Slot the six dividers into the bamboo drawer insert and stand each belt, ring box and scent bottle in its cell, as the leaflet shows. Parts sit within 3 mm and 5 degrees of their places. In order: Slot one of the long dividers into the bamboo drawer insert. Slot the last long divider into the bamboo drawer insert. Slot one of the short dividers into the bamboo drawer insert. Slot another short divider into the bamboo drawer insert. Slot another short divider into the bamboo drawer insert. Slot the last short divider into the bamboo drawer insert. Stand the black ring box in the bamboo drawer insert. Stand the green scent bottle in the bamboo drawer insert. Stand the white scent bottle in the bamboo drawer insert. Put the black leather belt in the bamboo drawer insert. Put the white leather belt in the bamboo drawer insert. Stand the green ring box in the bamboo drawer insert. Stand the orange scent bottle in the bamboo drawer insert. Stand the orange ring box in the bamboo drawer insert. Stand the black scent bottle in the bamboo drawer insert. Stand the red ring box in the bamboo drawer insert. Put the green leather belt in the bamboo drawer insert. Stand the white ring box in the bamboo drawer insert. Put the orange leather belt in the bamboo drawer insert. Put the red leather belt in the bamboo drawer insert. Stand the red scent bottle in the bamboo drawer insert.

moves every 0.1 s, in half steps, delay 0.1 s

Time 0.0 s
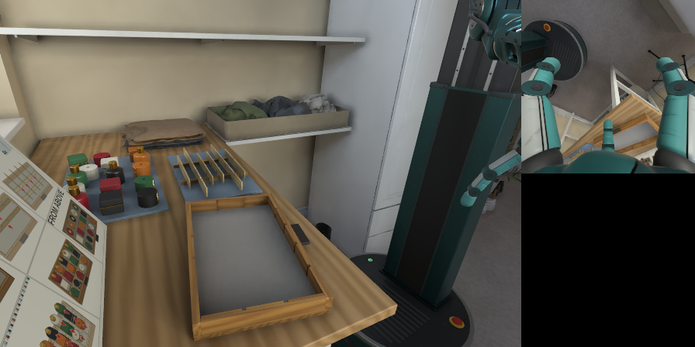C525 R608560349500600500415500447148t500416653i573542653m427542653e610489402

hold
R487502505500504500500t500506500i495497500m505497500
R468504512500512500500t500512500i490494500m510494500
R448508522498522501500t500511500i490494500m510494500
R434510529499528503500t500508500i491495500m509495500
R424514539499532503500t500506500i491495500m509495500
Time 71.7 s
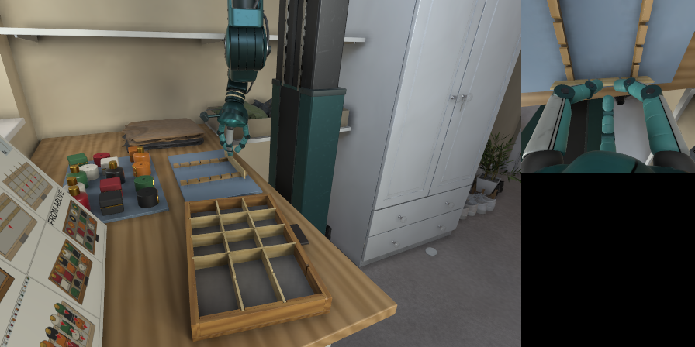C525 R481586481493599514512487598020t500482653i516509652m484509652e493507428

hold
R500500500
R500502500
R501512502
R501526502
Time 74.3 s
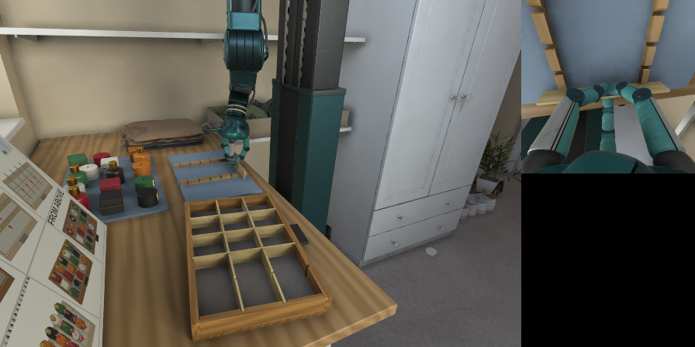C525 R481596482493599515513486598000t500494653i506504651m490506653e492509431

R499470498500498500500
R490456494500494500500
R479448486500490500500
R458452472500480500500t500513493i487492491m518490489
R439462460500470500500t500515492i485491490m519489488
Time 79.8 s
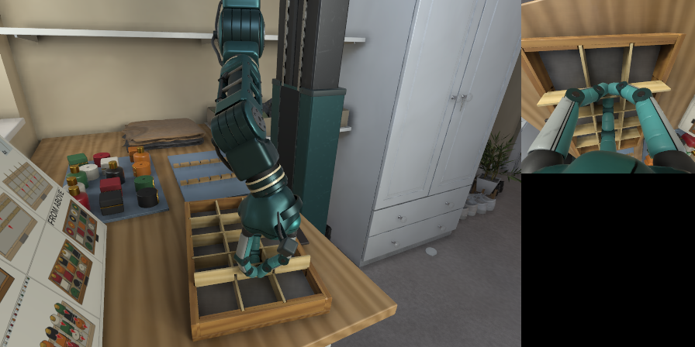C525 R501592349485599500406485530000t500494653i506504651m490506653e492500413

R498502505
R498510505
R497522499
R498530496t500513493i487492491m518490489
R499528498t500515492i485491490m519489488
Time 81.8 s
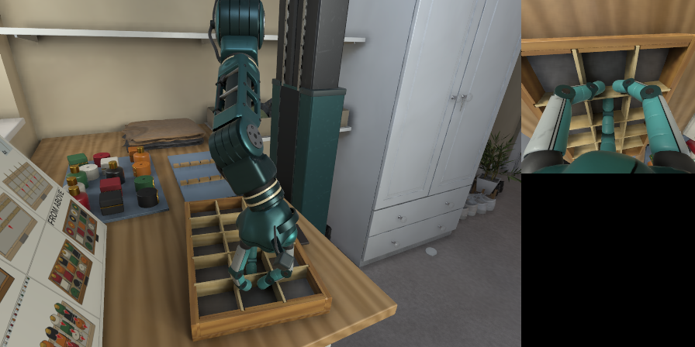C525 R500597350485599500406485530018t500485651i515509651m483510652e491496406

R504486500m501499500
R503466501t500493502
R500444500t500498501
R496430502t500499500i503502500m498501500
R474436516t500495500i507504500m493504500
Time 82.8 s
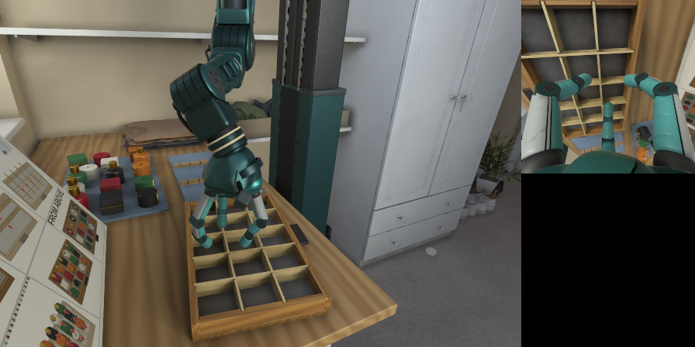C525 R485580360487599500405487529060t500461653i533519652m467519653e486508428

R412500557501502497500
R410502558501502497500
R411502559502504499500
R413500558502506499500
R414500560501510497500
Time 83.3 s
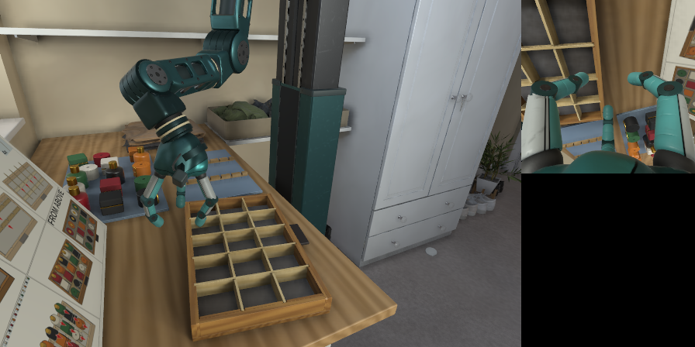C525 R462580376489599500406490532067t500458653i537521652m464521653e482510438

R414500560501512497500
R415500562501514497500
R415500562501516497500
R413498563501518497500
R415498562501518497500
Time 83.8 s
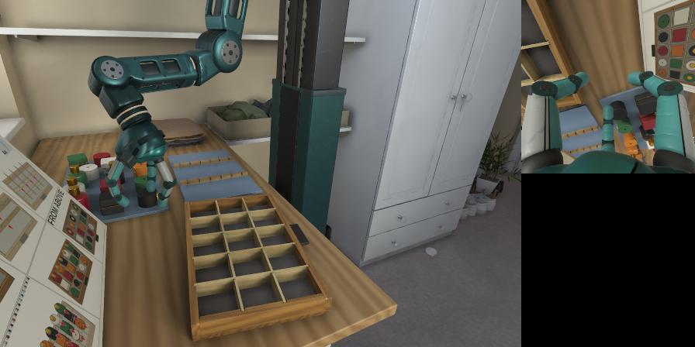C525 R439580392493600500410494543067t500458653i537521652m463521653e477510443

R415498562501518497500
R417500561500514496500
R424500553500510496500
R433502544500506496500
R446502535501502497500
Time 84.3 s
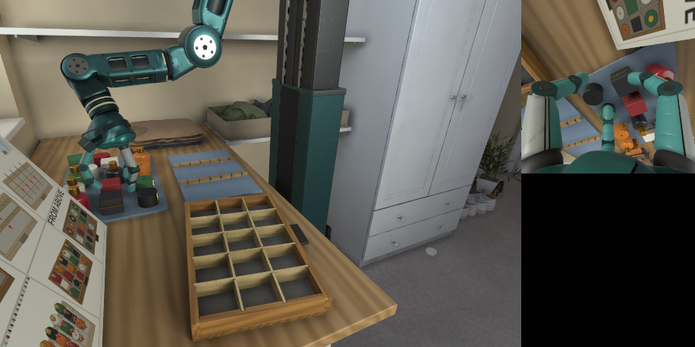C525 R417580409498600500416499555068t500458653i537521652m463521653e462506444

R459502526501500497500
R478500514
R491498505500500500500
R500500500
hold
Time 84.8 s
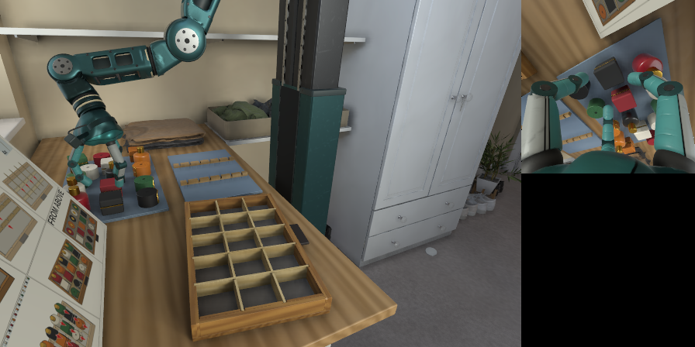C525 R411580413500600500416500555068t500458653i537521652m463521653e457504444

hold
R500512500500502500500
R498530501500504500500
R498542501500506500500
R500546500
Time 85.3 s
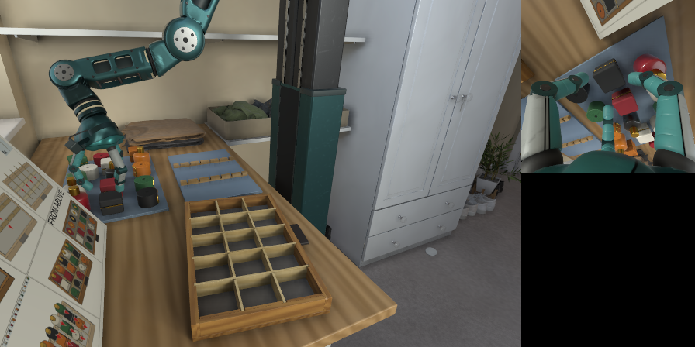C525 R411585413500600500418500557068t500458653i537521652m463521653e455503443

R500540500500502500500
R500528500
R500516500
hold
hold
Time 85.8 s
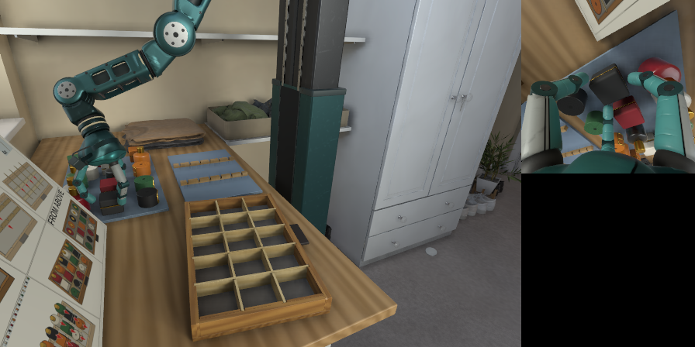C525 R411592413500600500418500558068t500458653i537521652m463521653e451501442

Rt500502500i499499500m502499500
Rt500508500i494496500m507496500
Rt500511500i490494500m510494500
Rt500504499i495497499m505497499
Rt500507498i492496498m509495497
Rt500511496i489493496m515491494
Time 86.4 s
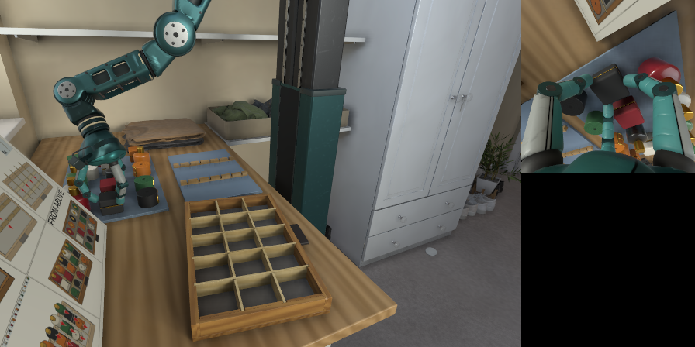C525 R411592413500600500418500557055t500464653i530518652m468518653e451501442

hold
R500486500m514492495
R500468500
R511452499
R526444498
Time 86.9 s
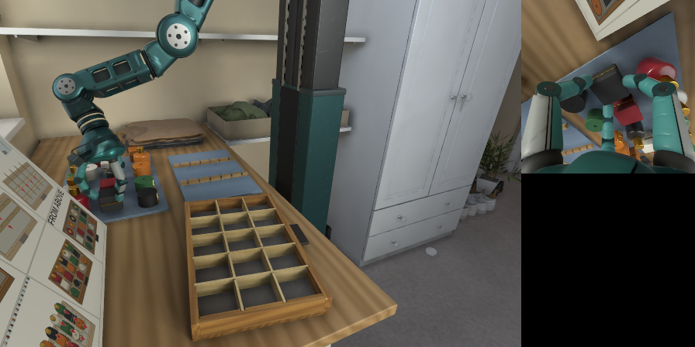C525 R411588413500600500418500557053t500465652i529517652m469518652e455504443

R558454495500498500500
R590472492
R609488489
R615494488
R615498488
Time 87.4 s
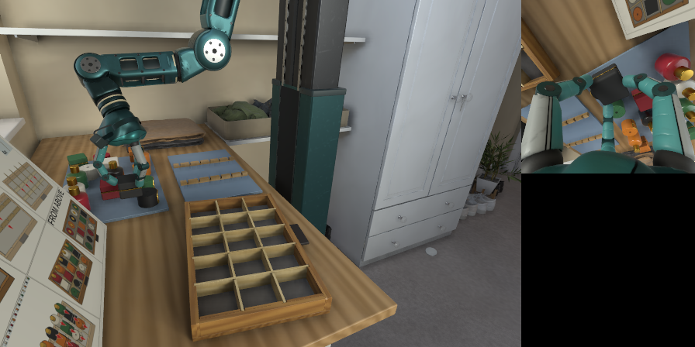C525 R428579411499600500418500557053t500465652i529517652m469518652e473510448

R613500489
R612504490499502498500
R612508490m513491496
R614508493499506498500m513491496
R612506499500512500500m513491496
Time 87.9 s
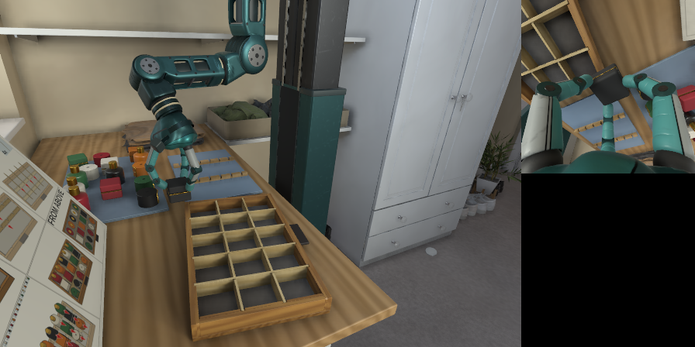C525 R458580407500600500418499558053t500465652i529517652m469518652e494512459

R601502504497518499500m513491495
R590500508497520499500m513490495
R569504507497518499500m513490495
R548508507499514498500m513490496
R524508503499510498500m513490496
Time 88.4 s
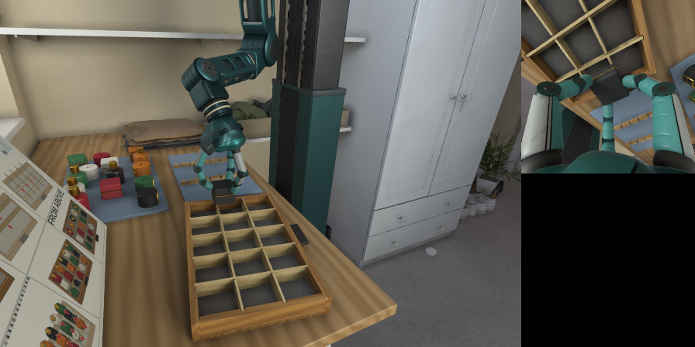C525 R484581408499600500428499569053t500465652i529517652m469518652e501508478

R509504500m513490495
Rm513490495
Rm513490495
Rm512490495
R500512500m512490495
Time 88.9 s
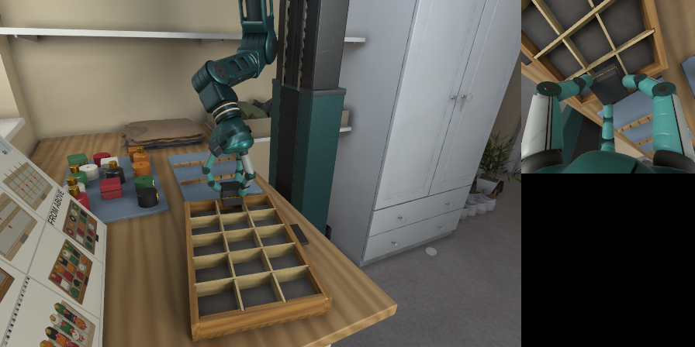C525 R486581408500600500430500572053t500465652i529517652m469518652e501508479

R500528500m512490495
R500538500m512490496
R502540499m512489496
R501534497m512489496
R499526498m512489496
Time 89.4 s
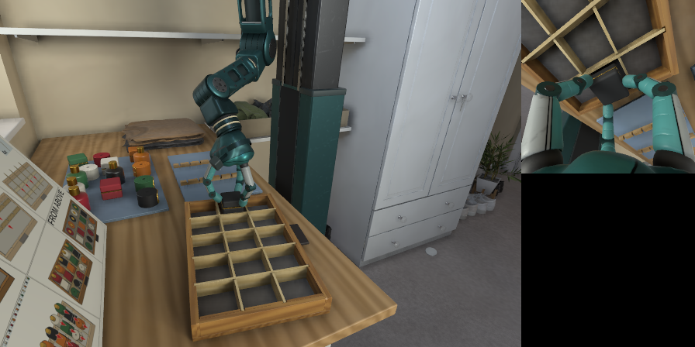C525 R487590408500600500430500572053t500465652i529517652m469518652e500509477

R498514501m512489495
Rm512489495
Rm512489495
Ri491494497m512489496
Rt500509497i492495497m510491496
Rt500504499i497498499m504496499
Rt500499500i501500500m499500500
Rt500499500
Rt500498500i501501500m499501500
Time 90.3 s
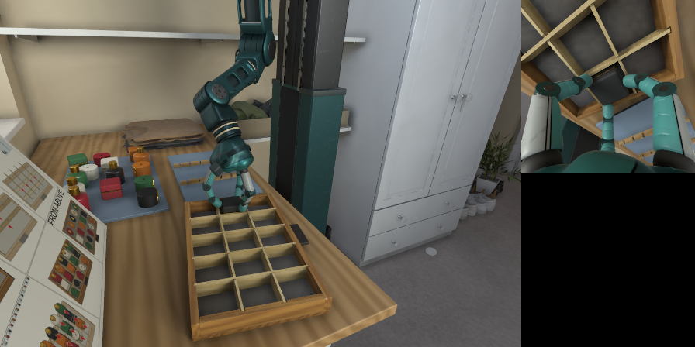C525 R486592408500600500430500572058t500462652i531518652m467519652e500509476

Rt500498500i502501500m498501500
Rt500497500i503502500m498501500
Rt500498500i502501500
Ri502501500
R500484500i502501500
R500464500t500501500i499500501m501499500
R497442499t500507500i494497501m506496500
R488430499t500512500i490494500m510494500
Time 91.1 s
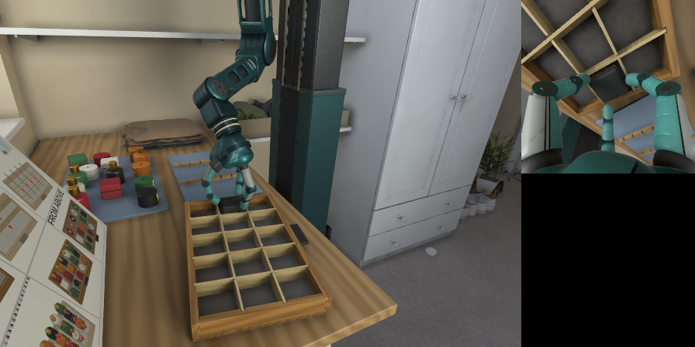C525 R486589408500600500430500572062t500460652i534519652m466520652e500509478

R455444496500506500500t500512500i489494500m510494500
R418470493500514500500t500501500i497499500m502499500
R396490495500518500500t500505499i493496498m506496498
R389498503503522501500t500504500i497498500m503498500
R388500515503524501500t500503499i497498499m503498499
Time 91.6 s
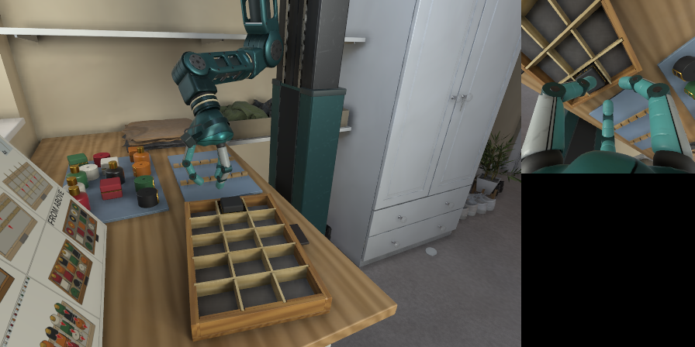C525 R469577408500600499438501578036t500473652i522513652m477513652e503510468

R389500526501526502500t500500501i501500501m499501501
R391500534501530502500t500501500i499500500m501500500
R394500539501532502500t500505499i494497498m506497498
R397498540503532501500t500502500i499500500m502499500
R398498542503532501500t500503499i496498499m503498499
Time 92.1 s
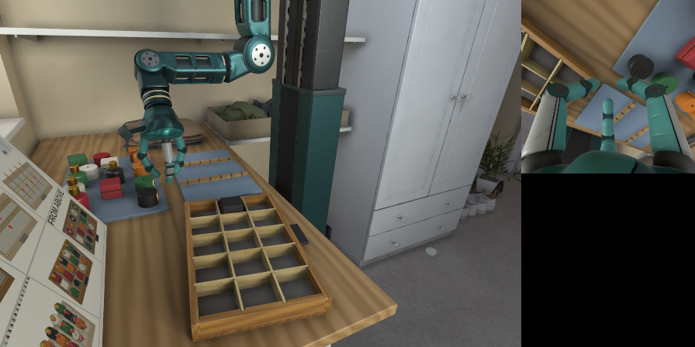C525 R444577415500600499457501590030t500476652i519511652m479512652e496512458

R397500544501534502500t500498501i503502502m498501502
R395500545501536502500i503501501
R397500544501538502500
R398500542503538501500
R398502542503536501500
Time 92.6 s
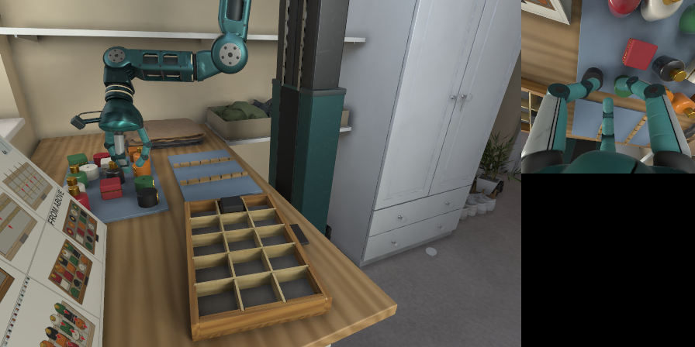C525 R417577426500600499488501599031t500476653i520512652m479512653e480511454

R397502540501536502500
R397504535501536502500
R398504533500534500500
R406506528501528502500
R419506526501524502500
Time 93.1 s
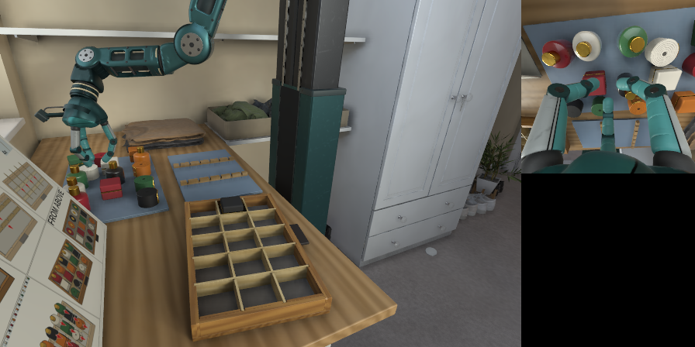C525 R390578437501600500521500598031t500476653i521512652m479512653e458506455

R438508519501518502500
R455508514499514503500
R477508507
hold
hold
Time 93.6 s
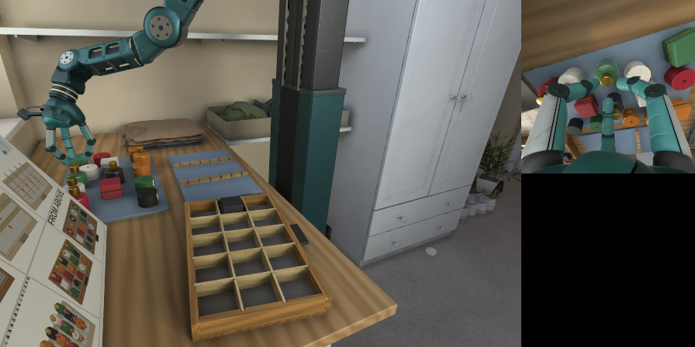C525 R375580442500600500535500594031t500476653i521512652m479512653e443498457

hold
R497516495
R496532493
R495534496
R497526499
